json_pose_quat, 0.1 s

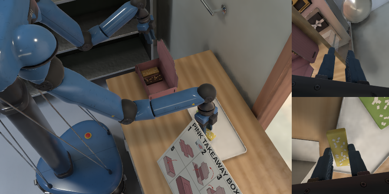R 609 -381 62, 3 -22 -98, 93 37 -6, 33. L 576 181 111, 19 -20 -96, 72 69 0, 25. Base. Camera 187 -842 1178, 18 53 -83, 93 -36 -3
{"right": {"position": [0.609, -0.381, 0.062], "rotation": [0.073, 0.556, 0.824, -0.084], "gripper": 0.033}, "left": {"position": [0.576, 0.181, 0.111], "rotation": [0.131, 0.387, 0.911, -0.056], "gripper": 0.025}, "base": [0.000, 0.000, 0.000]}

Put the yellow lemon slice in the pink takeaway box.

{"right": {"position": [0.590, -0.341, 0.075], "rotation": [0.090, 0.488, 0.865, -0.069], "gripper": 0.031}}
